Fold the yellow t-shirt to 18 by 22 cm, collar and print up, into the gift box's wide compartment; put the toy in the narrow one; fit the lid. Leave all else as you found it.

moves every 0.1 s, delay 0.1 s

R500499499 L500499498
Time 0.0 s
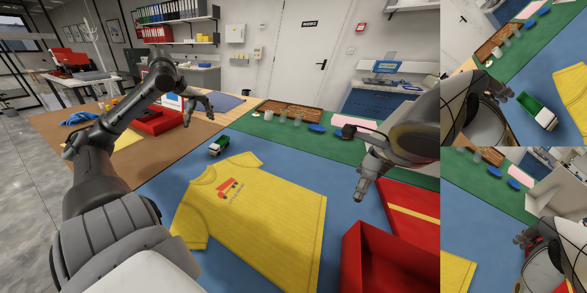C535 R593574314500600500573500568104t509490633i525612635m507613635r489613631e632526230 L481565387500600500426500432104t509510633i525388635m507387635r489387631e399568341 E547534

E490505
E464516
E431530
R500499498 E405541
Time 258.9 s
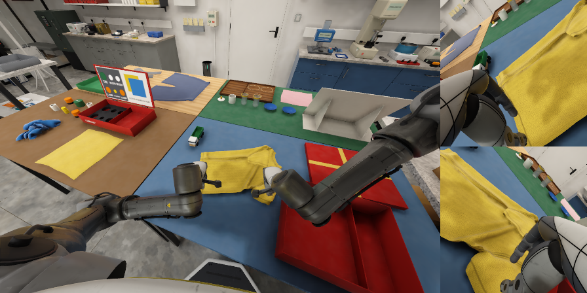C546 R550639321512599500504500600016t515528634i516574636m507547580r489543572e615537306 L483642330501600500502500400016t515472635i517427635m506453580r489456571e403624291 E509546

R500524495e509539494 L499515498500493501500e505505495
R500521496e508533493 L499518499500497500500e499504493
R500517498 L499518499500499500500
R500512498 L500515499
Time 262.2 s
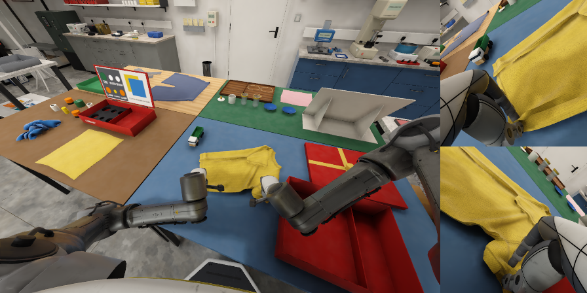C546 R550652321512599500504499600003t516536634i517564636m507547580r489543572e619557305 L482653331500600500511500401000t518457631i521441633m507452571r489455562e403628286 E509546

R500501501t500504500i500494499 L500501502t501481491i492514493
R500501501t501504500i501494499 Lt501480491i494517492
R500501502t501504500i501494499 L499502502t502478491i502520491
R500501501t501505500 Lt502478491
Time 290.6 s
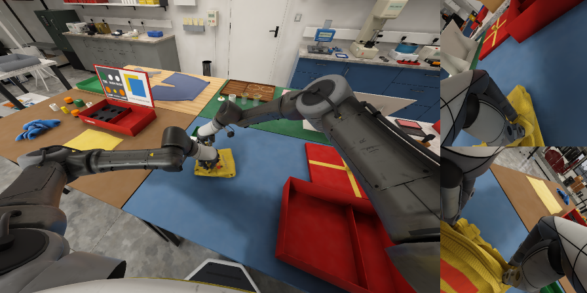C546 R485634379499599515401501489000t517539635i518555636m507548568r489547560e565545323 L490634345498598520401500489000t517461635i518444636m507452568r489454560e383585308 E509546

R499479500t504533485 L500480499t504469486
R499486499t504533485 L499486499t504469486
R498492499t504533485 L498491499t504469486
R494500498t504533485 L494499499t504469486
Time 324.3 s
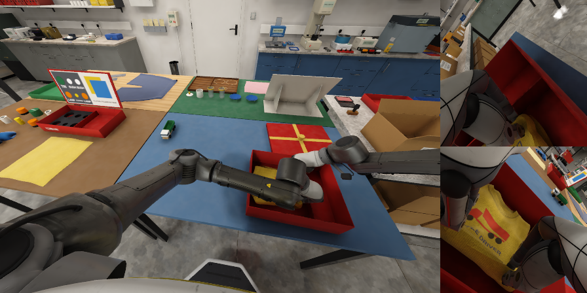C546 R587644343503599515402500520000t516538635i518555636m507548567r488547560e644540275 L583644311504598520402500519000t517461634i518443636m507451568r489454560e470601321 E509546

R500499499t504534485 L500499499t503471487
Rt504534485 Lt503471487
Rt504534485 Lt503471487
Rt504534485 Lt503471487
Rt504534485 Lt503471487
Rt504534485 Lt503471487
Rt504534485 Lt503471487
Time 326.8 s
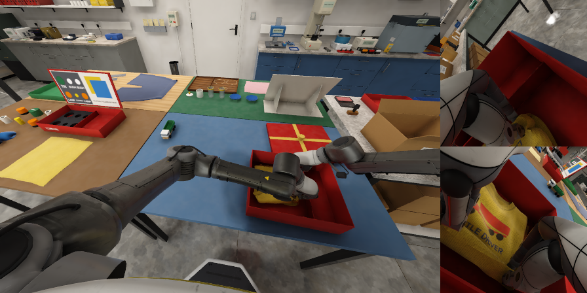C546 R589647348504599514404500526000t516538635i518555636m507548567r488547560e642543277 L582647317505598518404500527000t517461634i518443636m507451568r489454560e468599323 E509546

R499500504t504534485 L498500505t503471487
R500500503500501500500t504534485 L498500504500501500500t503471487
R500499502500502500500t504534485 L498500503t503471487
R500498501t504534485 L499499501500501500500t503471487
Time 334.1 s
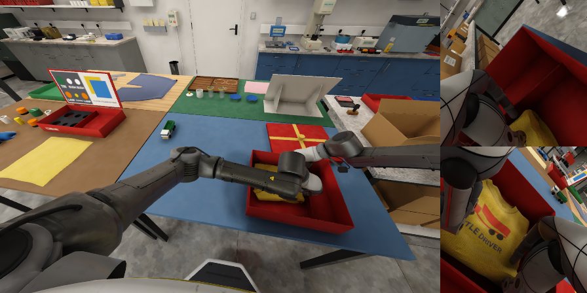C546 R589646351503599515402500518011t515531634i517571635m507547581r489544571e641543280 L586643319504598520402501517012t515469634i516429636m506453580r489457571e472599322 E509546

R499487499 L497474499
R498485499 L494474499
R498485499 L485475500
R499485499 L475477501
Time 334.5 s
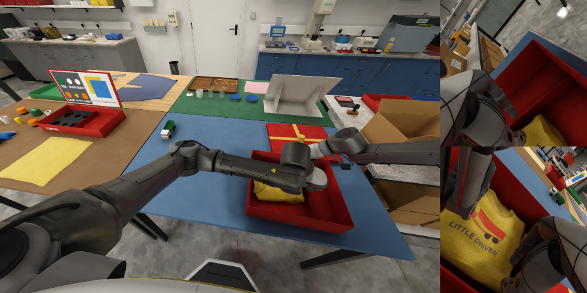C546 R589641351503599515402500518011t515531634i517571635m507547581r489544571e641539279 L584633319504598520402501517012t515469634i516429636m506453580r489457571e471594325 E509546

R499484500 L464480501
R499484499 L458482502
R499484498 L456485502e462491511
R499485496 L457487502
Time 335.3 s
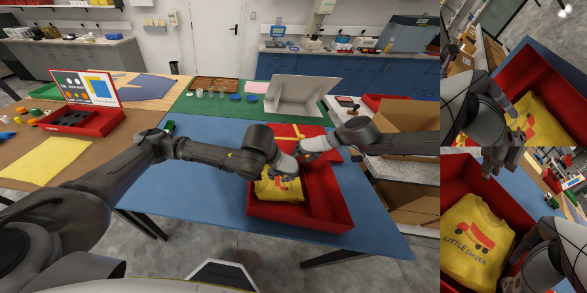C546 R589628349503599515402500518011t515531634i517571635m507547581r489544571e643530274 L553619321504598520401501515012t515469634i516429636m506453580r489457571e443588332 E509546

R500486493 L462492503500496501500i501500499
R501486493 L461493503500496501500
R503486493 L461494503499497501500
R505488493 L461495503499497501500i499500500
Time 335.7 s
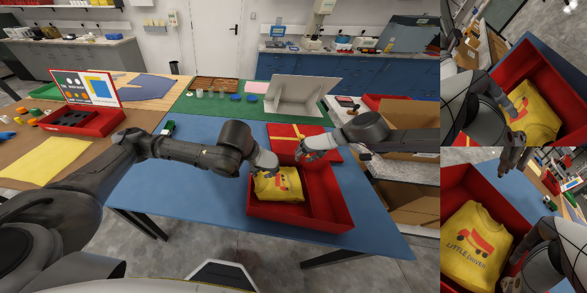C546 R590621345503599515402500518011t515531634i517571635m507547581r489544571e644526269 L535615323503598520400501509011t515469634i517430635m506453580r489457571e423586331 E509546

R505488494 L462495503500497501500
R506489494 L464496503500497501500
R506491494 L468498503
R505492494 L473499502499498500500
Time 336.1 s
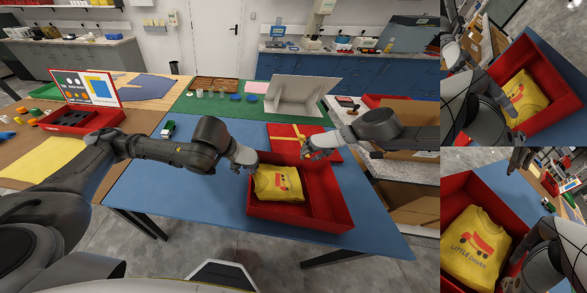C546 R593617343503599515402500518011t515531634i517571635m507547581r489544571e645524266 L521613324502598520400500506011t515469634i517430635m506453580r489457571e410584327 E509546

R504493495 L479499502499498501500
R502495497 L484499501500498501500
R501498498 L491499500
R500499499
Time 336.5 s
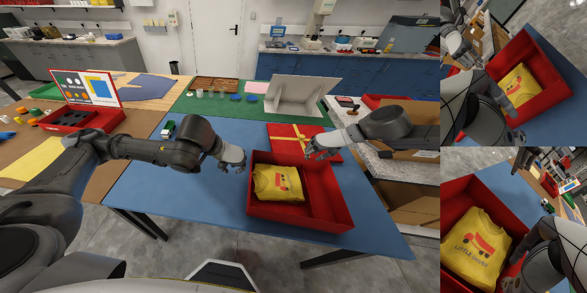C546 R595614342503599515402500517011t515531634i517571635m507547581r489544571e646523263 L511613325500598520400500503011t515469634i517430635m506453580r489457571e400581323 E509546

hold
L500500499
hold
hold
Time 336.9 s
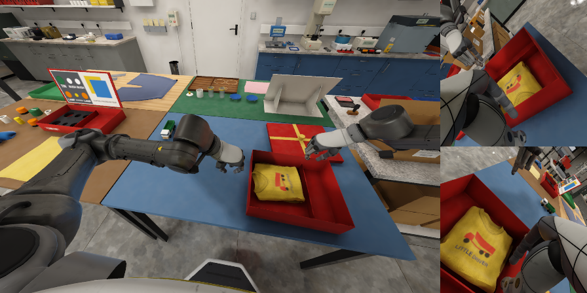C546 R596615342503599515402500518011t515531634i517571635m507547581r489544571e646523263 L511613325500598520400500503011t515469634i517430635m506453580r489457571e400581323 E509546

R494499496 L494499502
R488499492 L490499505500499500500
R482500488499500500500 L485499508499498500500
R477501485498500500500 L480500510499498500500
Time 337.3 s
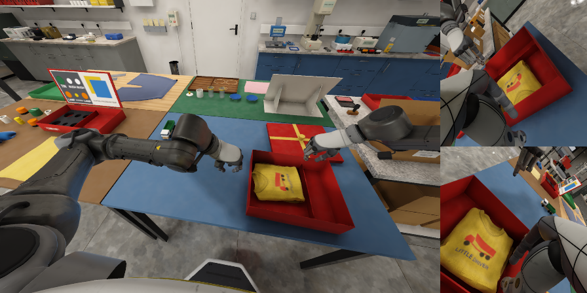C546 R593615340503599515402500518011t515531634i517571635m507547581r489544571e646522263 L509613326500598520400500502011t515469634i517430635m506453580r489457571e398581322 E509546

R473502483498500500500 L476500513500497499500
R470504481498501500500e498502506 L474500515500496499500
R469506480498501501500 L473499516499496500500
R470508479497500501500 L472499516499497500500
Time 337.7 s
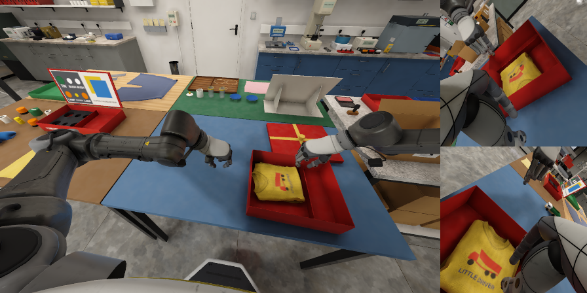C546 R582616333503599512402501518011t515531634i517571635m507547581r489544571e646521264 L500613332500598519400501497011t515469634i517430635m506453580r489457571e388577317 E509546

R471510479497500501500 L473499516500497500500
R471510480498501501500 L472499517500496500500
R470511479498500501500 L472500517499496500500i500500501
R469513477497500501500 L473499516499496500500
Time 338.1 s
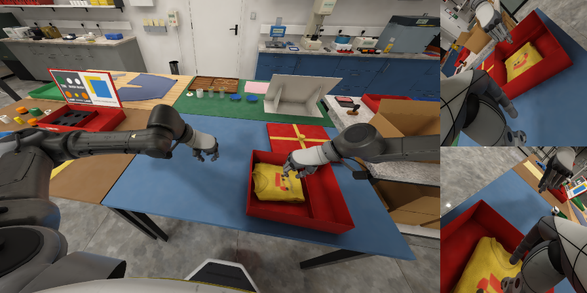C546 R570621324502600508402501519011t515531634i517571635m507547581r489544571e643521269 L488613340499598518400501492011t515469634i517430635m506453580r489457571e378571310 E509546

R470516476497500501500 L473499516500496500500
R472519477497500501500 L473500516500497500500
R476522481497500501500 L473500516499497500500
R481524485497500501500 L473499516499496500500
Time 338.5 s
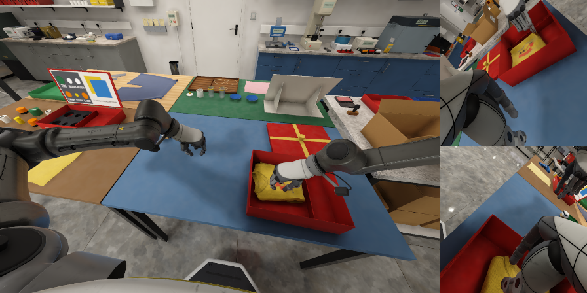C546 R557628314501600504402500519011t515531634i517571635m507547581r489544571e638522279 L476613347499599517401501487012t515469634i517429636m506453580r489457571e371565303 E509546

R489528490 L473499516500496501500
R495530495499500500500 L474499515500497501500
R498529498 L478499513499497500500
R499526499 L481499511499497500500
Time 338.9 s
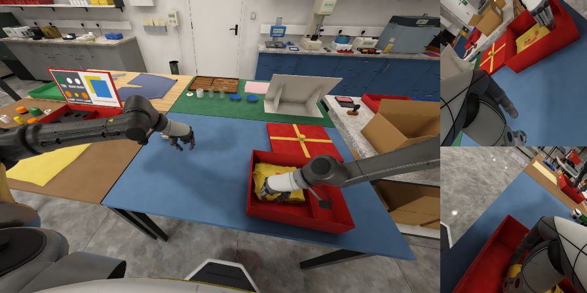C546 R551642310501600500402501519011t515531634i517571635m507547581r489544571e634534289 L462613355498599515402500481012t515469634i517430636m506453580r489457571e365559297 E509546

R500520499 L485499508500498500500
R501514499 L489499506
R501507499 L495499503500499500500
hold
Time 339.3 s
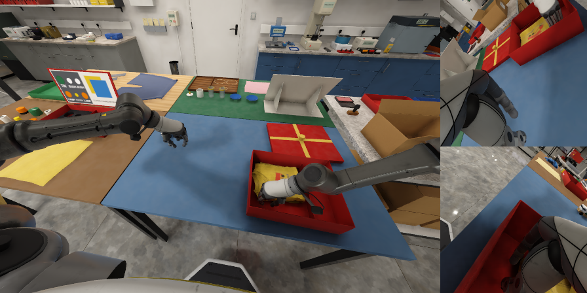C546 R551650310501600500402501519011t515531634i517571635m507547581r489544571e634540290 L457613359498599515402501479012t515469634i517430636m506453580r489457571e364557295 E509546

hold
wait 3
R501500499 L501499498
hold
L501499499
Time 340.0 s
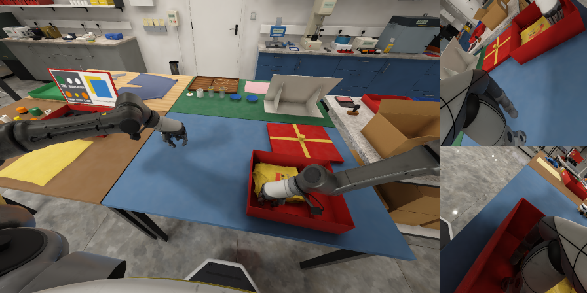C546 R551651310501600500402501519011t515531634i517571635m507547581r489544571e635541289 L457613359497599514402501478012t515469634i517430636m506453580r489457571e364557295 E509546

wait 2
R501499501
R501499502
R501499504
R501499506
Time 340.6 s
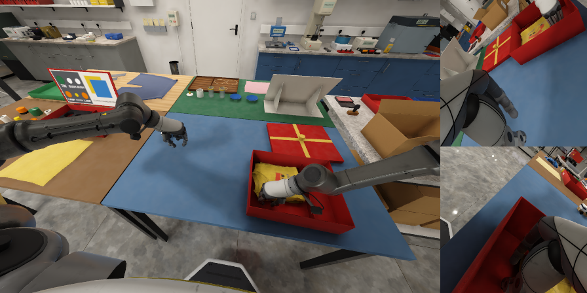C546 R551651311501600500402501519011t515531634i517571635m507547581r489544571e635541289 L457613359497599514402501478012t515469634i517430636m506453580r489457571e364557295 E509546

R502499507
R502500506
R502500506
R502499507500500501500
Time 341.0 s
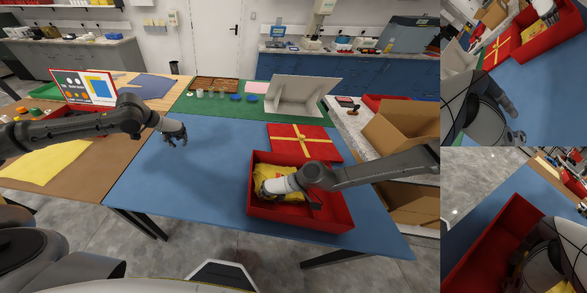C546 R552651314501600500402501519011t515531634i517571635m507547581r489544571e635542289 L457613359497599514402501478012t515469634i517430636m506453580r489457571e364557295 E509546

R502499507
R502499506
R501499506
R501500506
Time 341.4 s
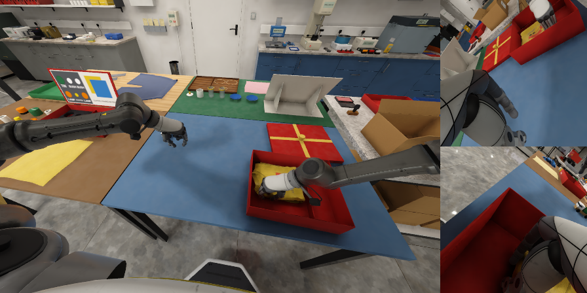C546 R553651317500600500402500519011t515531634i517571635m507547581r489544571e635543289 L457613359497599514402501478012t515469634i517430636m506453580r489457571e364557295 E509546

R501500505
R501499503
R501499501
hold
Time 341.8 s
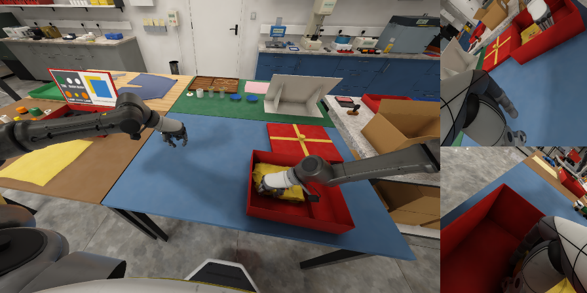C546 R553651320500600500402500519011t515531634i517571635m507547581r489544571e635543289 L457613359497599514402501478012t515469634i517430636m506453580r489457571e364557295 E509546

hold
R499498493501500500500
R498496488
R499492490
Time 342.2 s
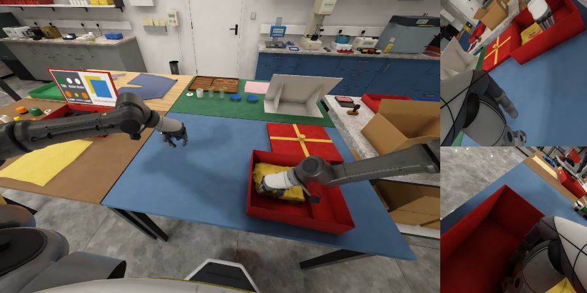C546 R553651318500600500402500519011t515531634i517571635m507547581r489544571e635543289 L457613359497599514402501478012t515469634i517430636m506453580r489457571e364557295 E509546

R500486493
R501477496
R502470498
R506467500
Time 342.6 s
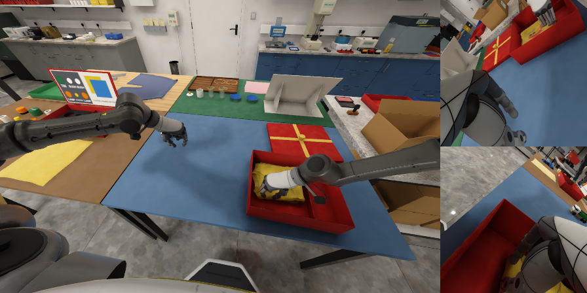C546 R553643316500600501402500519011t515531634i517571635m507547581r489544571e636537287 L457613359497599514402501478012t515469634i517430636m506453580r489457571e364557295 E509546

R510468501
R515470504
R519472507
R521476508
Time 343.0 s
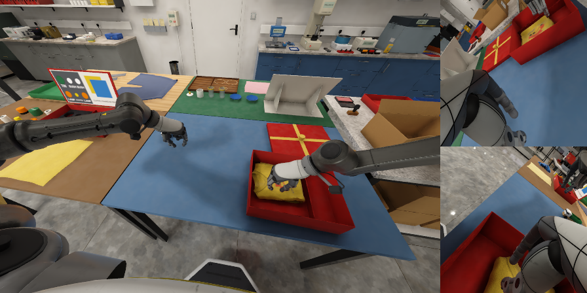C546 R558629318500600501402500519011t515531634i517571635m507547581r489544571e639526280 L457613359497599514402501478012t515469634i517430636m506453580r489457571e364557295 E509546

R522481509500500500500
R522484509501500499500
R522487509502500499500
R523489510503500499500
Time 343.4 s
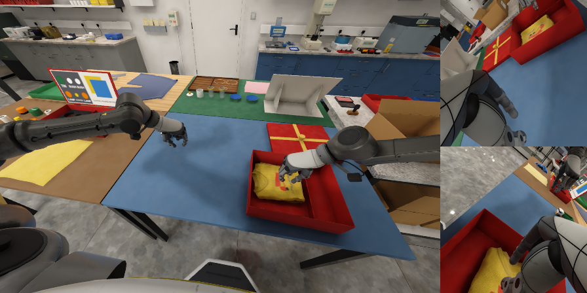C546 R567621322500600502402500519011t515531634i517571635m507547581r489544571e643521271 L457613359497599514402501478012t515469634i517430636m506453580r489457571e364557295 E509546

R525489511503500499500
R527490513503500499500
R527492513503500499500
R527493514503500499500
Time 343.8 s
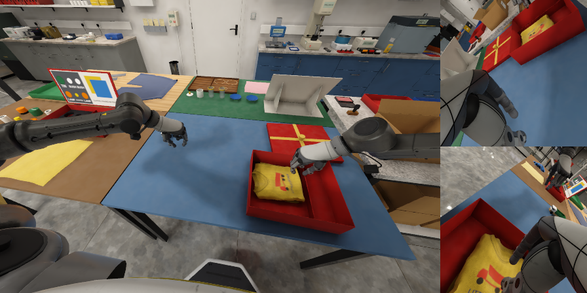C546 R580616329501600507402500519011t515531634i517571635m507547581r489544571e646521263 L457613359497599514402501478012t515469634i517430636m506453580r489457571e364557295 E509546

R528494514503500499500
R526496513
R522497511502500499500
R517498509
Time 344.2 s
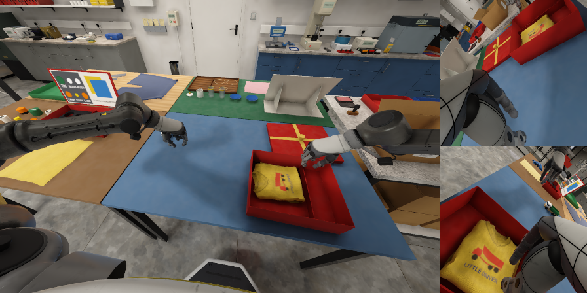C546 R592615335502599511402500519011t515531634i517571635m507547581r489544571e648523260 L457613359497599514402501478012t515469634i517430636m506453580r489457571e364557295 E509546

R512499506502500500500
R506499503
R502499500
R500499499
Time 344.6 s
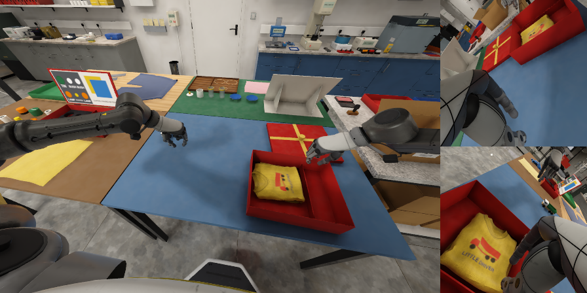C546 R595615337502599512402499519011t515531634i517571635m507547581r489544571e648524260 L457613359497599514402501478012t515469634i517430636m506453580r489457571e364557295 E509546

hold
Li499499499
Lt498508502i499488500m500499505r500500501
Lt495531502i499465497m499487524r499497516
Lt492551494i501444486m498452540r497471544
Lt493557480i505445478m498417528r495424544
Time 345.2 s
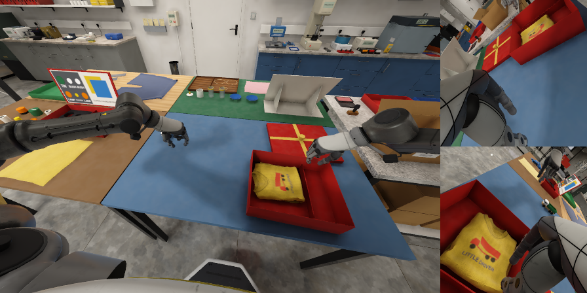C546 R595615337502599512402500519011t515531634i517571635m507547581r489544571e648524260 L457613359497599514402501478047t512489637i516406635m506447597r489456582e364557295 E509546

Lt495539481i507465481m500426508r497412521
Lt498521486i506485489m502456493r502436496
Lt499511491i504494495m502482493r504474490
Lm501491496r503487492
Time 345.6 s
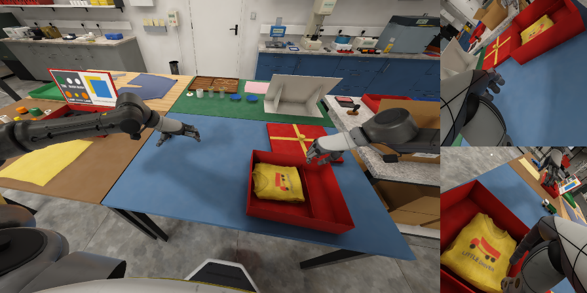C546 R595615337502599512402500519011t515531634i517571635m507547581r489544571e648524260 L457613359497599514402501478104t506537618i523360614m506364616r487366615e364557295 E509546

Lt500502498
Lt500501498
L498499501500498500500
L495500503500495500500
